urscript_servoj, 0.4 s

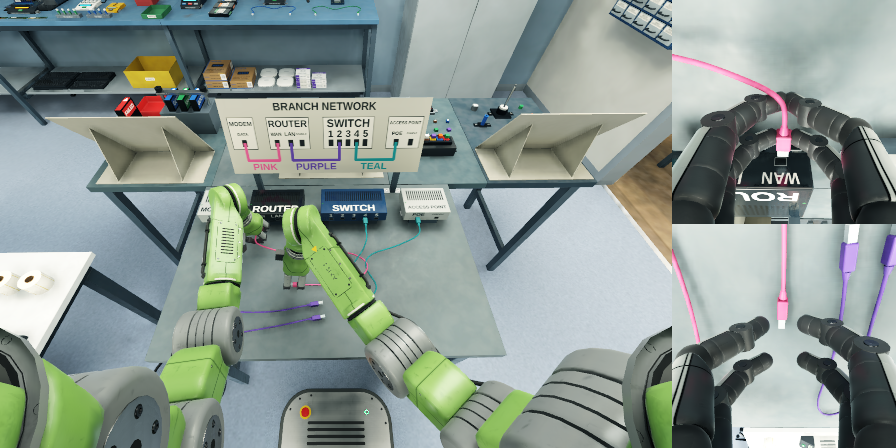R joints -36 1 42 61 148 121 -7, 444 121 69, -1 20 -98, -100 -5 0, 22, tips 18 -19 146, 18 19 147, -18 19 146, -18 -19 146. L joints 7 -1 50 49 151 100 52, 597 257 46, 26 0 -97, -1 100 0, 0, tips 18 6 145, 18 -4 146, -18 -12 146, -18 12 146. Torso joints 801. Base. Head 0 54. Camera 107 2 788, 59 0 -81, 0 -100 0
servoj([-0.6334, 0.0225, 0.7408, 1.0685, 2.5851, 2.1165, -0.1146]) # right
rq_move(210) # right
set_thumb([0.018, -0.019, 0.146]) # right
set_index([0.018, 0.019, 0.147]) # right
set_middle([-0.018, 0.019, 0.146]) # right
set_ring([-0.018, -0.019, 0.146]) # right
servoj([0.1284, -0.0250, 0.8811, 0.8478, 2.6383, 1.7375, 0.9151]) # left
rq_move(255) # left
set_thumb([0.018, 0.006, 0.145]) # left
set_index([0.018, -0.004, 0.146]) # left
set_middle([-0.018, -0.012, 0.146]) # left
set_ring([-0.018, 0.012, 0.146]) # left
set_torso([0.801])
set_base([0.000, 0.000, 0.0000])
set_head([-0.0014, 0.9425])

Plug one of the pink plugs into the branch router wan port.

set_thumb([0.018, -0.018, 0.146]) # right
set_ring([-0.018, -0.018, 0.146]) # right
servoj([0.1253, -0.0245, 0.8803, 0.8479, 2.6376, 1.7371, 0.9183]) # left
set_thumb([0.018, -0.020, 0.129]) # left
set_index([0.018, 0.032, 0.119]) # left
set_middle([-0.018, 0.026, 0.121]) # left
set_ring([-0.018, -0.026, 0.121]) # left
set_base([0.000, 0.000, -0.0001])
